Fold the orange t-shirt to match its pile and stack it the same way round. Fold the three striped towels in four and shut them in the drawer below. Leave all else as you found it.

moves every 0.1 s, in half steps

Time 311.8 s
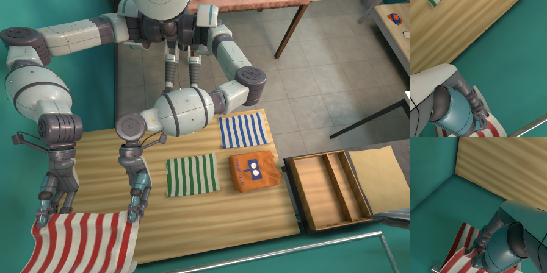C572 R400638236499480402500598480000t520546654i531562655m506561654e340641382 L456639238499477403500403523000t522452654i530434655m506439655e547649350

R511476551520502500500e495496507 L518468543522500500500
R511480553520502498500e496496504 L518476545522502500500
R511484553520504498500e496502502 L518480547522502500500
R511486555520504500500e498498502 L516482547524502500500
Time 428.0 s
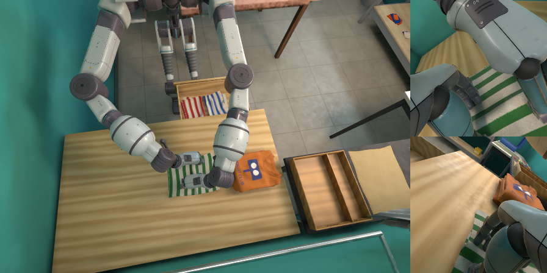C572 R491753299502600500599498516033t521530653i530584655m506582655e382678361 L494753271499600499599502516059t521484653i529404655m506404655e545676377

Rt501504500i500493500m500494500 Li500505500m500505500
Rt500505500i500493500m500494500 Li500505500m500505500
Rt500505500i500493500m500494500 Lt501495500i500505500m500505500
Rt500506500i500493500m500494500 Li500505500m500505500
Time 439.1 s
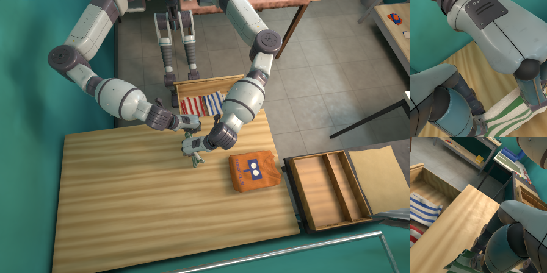C572 R491718336502600500599498516000t521544654i529562655m506562654e367660381 L494718308498600499599502516000t521459654i529438655m505439655e574657406

R536494580500500500500e493486502 L538494581e584488553
R537498576e501492498 L541498578e577494555
R543500572e508492496 L544498574e573494556
R546500569 L549498572
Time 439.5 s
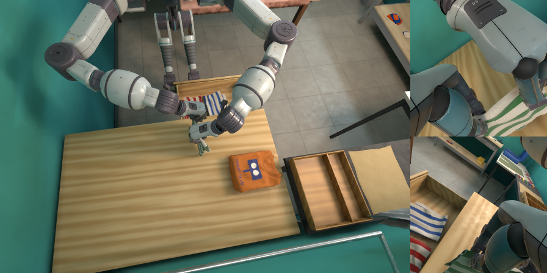C572 R498718351502600500599498516000t521544654i529562655m506562654e366658381 L501718323498600499599502516000t521459654i529438655m505439655e591654417

R552498568 L552498568
R557498568 L557500566
R562500565e540490485 L562498565e560496563
R565502562e547488483 L568500565e560494569
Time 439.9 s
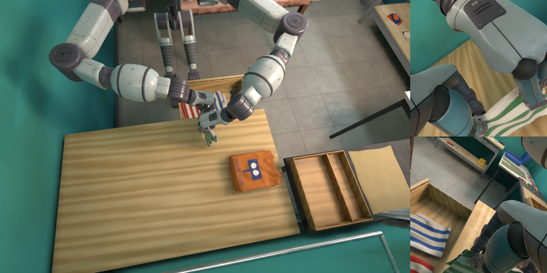C572 R509717365502600500599498516000t521544654i529562655m506562654e373656379 L512717337498600499599502516000t521459654i529438655m505439655e603654430

R569500561e553488483 L571500562e558496570
R573498562e560492483 L573500560e553500571
R573500560e565492485 L576500559e551498572
R574502558e567492485 L578500560e548498575
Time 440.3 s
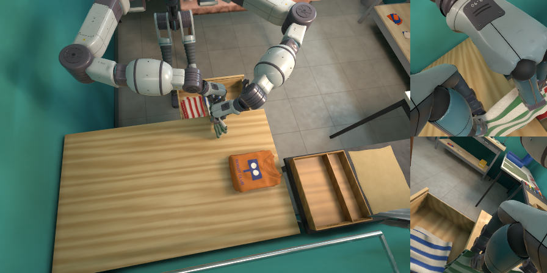C572 R523717377502600501599498516000t521544654i529562655m506562654e385654375 L527717349498600499599502516000t521459654i529438655m505439655e615654444

R576500559 L576500559e544498574
R576500559498500499500 L576500559e542500576
R574500558 L575500557e538498574
R572500558 L572500558e535500576
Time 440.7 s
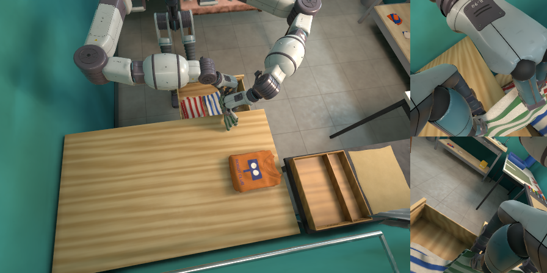C572 R539718389502600500599498516000t521544654i529562655m506562654e400652373 L542717361498600499599502516000t521459654i529438655m505439655e623653460

R571498555 L570498557e531498575
R568500557 L570500559e528498573
R568502559 L570502559e525498575
R569502561 L571504562e525498583
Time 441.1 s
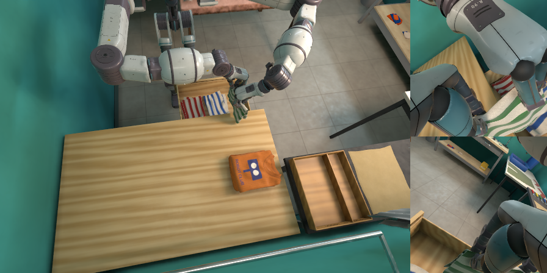C572 R552718401502600500599498516000t521544654i529562655m506562654e415651373 L556717373498600499599502516000t521459654i529438655m505439655e629653475

R570504564 L574504565e522498584
R572506566 L574506565e520496586
R572508566 L574508565
R570508564 L570508564
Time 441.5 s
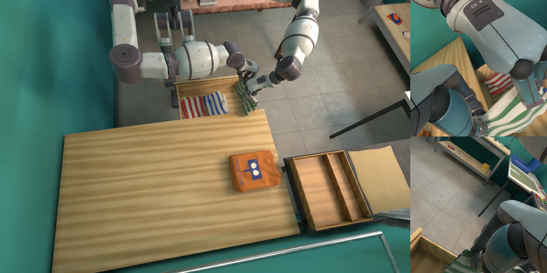C572 R567719414502600500599498516000t521544654i529562655m506562654e432651375 L571719386498600499599502516000t521459654i529438655m505439655e633653492

R568510559e576532519 L567510560
R563514555e567564521 L563514555
R555512546e556586523 L555514544
R533512529e533566516 L534512527
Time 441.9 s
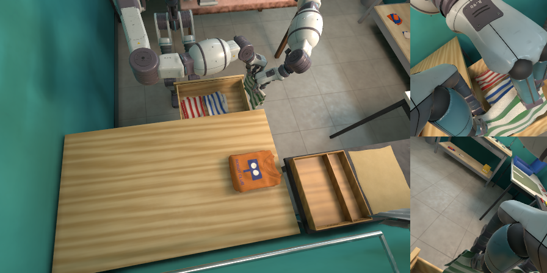C572 R579721425502600501599498516000t521544654i529562655m506562654e446662379 L584721398498600499599502516000t521459654i529438655m505439655e634652506

Re512526508
L499500502
hold
hold
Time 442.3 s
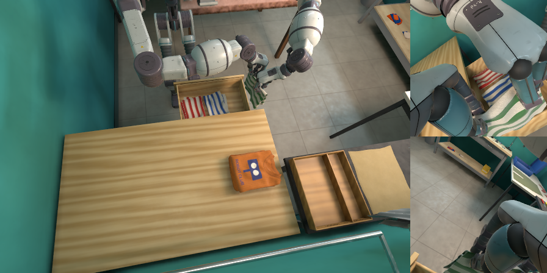C572 R581722426502600501599498516000t521544654i529562655m506562654e448666380 L585721399498600500599502516000t521459654i529438655m505439655e634652507

R517508514i500489496 L515506511
R529516521 L530516520
R535528523t502517495m501494498 L535528521
R527538515e524546518 L528538517
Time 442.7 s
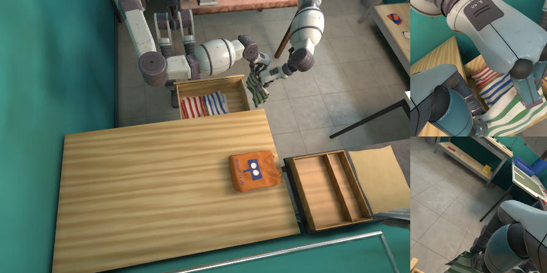C572 R585724430502600500599498516000t521543654i530562655m506562654e452668382 L590724402498600500599502516000t521459654i529438655m505439655e634652510

R518554510e514574521 L518554510
R511564504t502518494 L511566505
R504568501e499564516 L504568501
R497564501e490574518 L498564499
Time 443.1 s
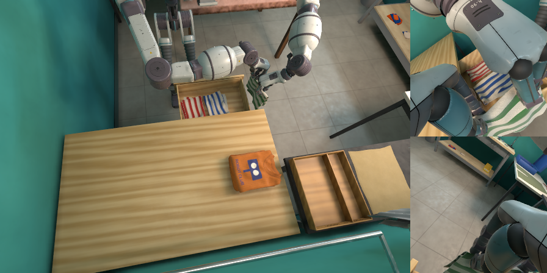C572 R588736431502600501599498516000t521543654i530561655m506561655e454681386 L592736403498600500599502516000t521459654i529438655m505439655e634654510

R487560500e481572515 L490558499
R482550499 L482550499
R472538496499500497500 L472536496499500497500
R464528495 L462526495500500494500
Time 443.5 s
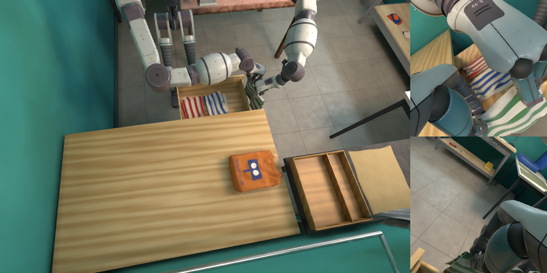C572 R585747431502600500599498516000t521543654i530561655m506561655e450692388 L589747403498600500599502516000t521459654i529438655m505439655e634656506

R452518493501500496500e446538498 L450518493500500492500
R444514491e436554503 L442514491500500492500
R444518493501500496500e436550505 L444516491500500492500
R450520493499500496500 L448518492500500492500
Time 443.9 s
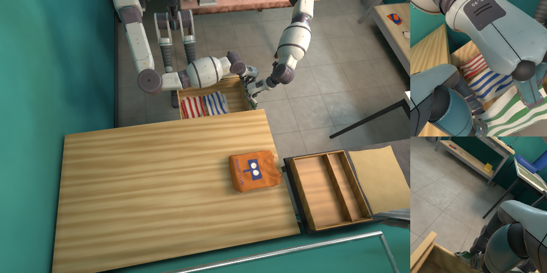C572 R575750429505600501599495516000t521543654i530561655m506561655e438700388 L579750401504600501599496516000t521459654i529438655m505439655e634657501

R458526493500500494500 L458524495500500492500
R464534495502500492500 L464532495501500490500
R468540494504500489500 L468538494501500490500
R470542495504500489500 L470542495502500488500e495506463
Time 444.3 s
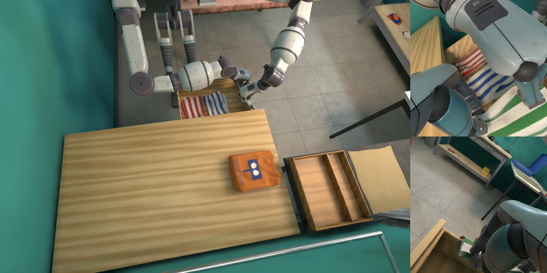C572 R567756428511599502598489516000t521543654i530561655m506561655e427706389 L572756400511599502598489516000t521459654i529438655m505439655e633659495

R472544496502500488500 L474544496502500488500
R475544499502500488500 L476542497502500488500
R478546497502500488500 L478544497502500488500
R478546497502500488500 L478544497502500488500
